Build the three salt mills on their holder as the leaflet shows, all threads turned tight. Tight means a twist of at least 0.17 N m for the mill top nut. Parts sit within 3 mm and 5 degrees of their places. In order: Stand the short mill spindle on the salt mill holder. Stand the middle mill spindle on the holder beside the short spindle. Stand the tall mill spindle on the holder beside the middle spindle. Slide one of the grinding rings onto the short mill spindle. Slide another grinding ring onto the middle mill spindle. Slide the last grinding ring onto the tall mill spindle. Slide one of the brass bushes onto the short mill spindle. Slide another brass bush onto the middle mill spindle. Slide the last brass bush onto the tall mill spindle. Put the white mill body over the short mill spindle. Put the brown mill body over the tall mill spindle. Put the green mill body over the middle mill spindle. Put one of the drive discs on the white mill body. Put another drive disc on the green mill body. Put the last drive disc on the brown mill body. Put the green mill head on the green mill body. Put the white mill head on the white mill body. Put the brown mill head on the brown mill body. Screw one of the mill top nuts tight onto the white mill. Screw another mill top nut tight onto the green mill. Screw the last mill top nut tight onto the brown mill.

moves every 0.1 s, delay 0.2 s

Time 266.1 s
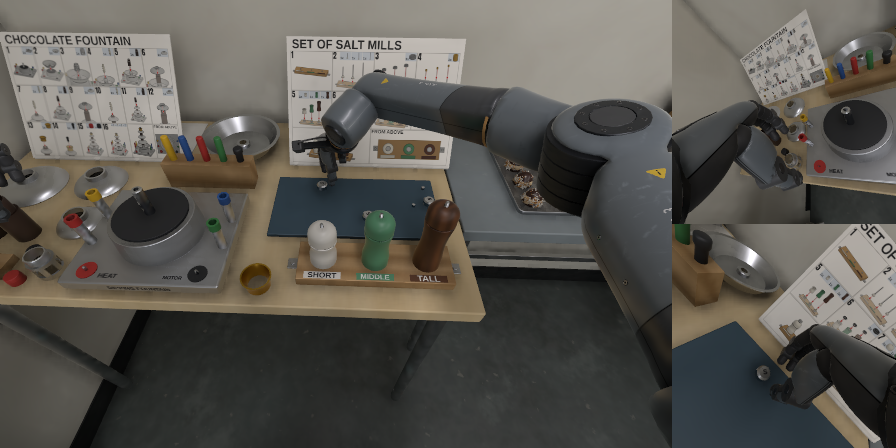C548 R495619395501600500480500598032t517523623i526571625m506571625r487540567e564547312 L390572327500600499547499412060t516492624i527415625m506415625r487460566e381524218 E500549

R492506500
R485513499501501501500
R486516498
R492514499
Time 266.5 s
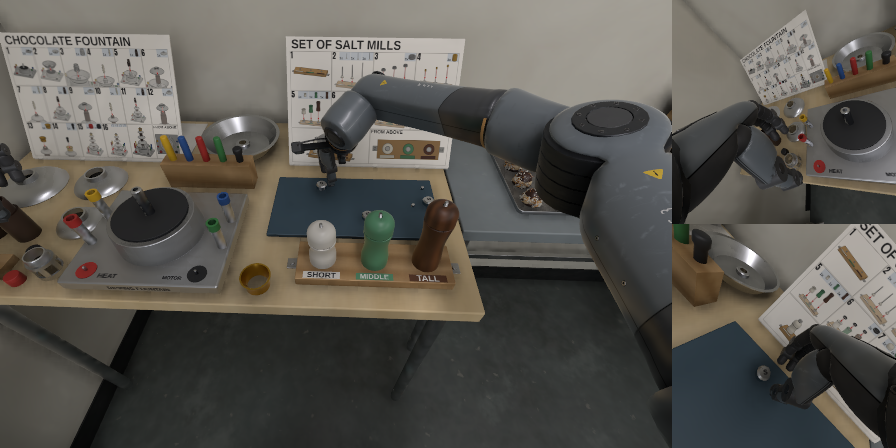C548 R494619395501600501481500598032t517523623i526571625m506571625r487540567e562548313 L390572327500600499547499412060t516492624i527415625m506415625r487460566e380524218 E500549

R497508499
hold
R501500500
hold
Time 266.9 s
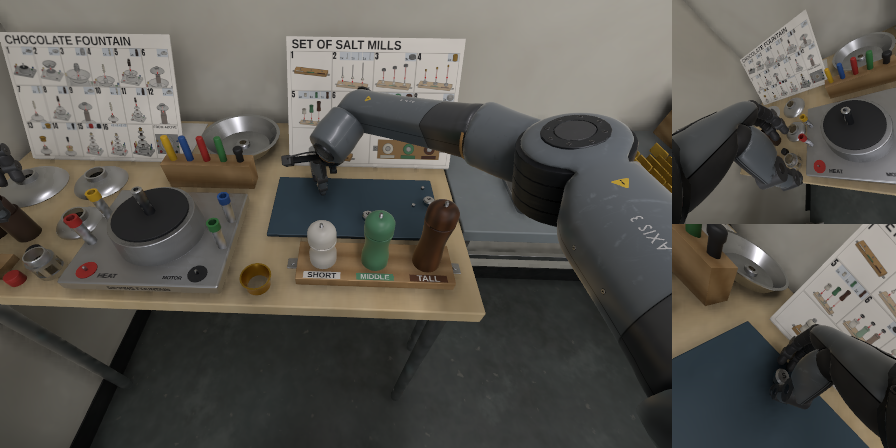C548 R490625394500600501481499598032t517523623i526571625m506571625r487540567e558551313 L390572327500600499547499412060t516492624i527415625m506415625r487460566e381524218 E500549

Rt500503500i500498500m500497500
Rt500505500i500495500m500494500
hold
Rt500504500i500495500m500494500
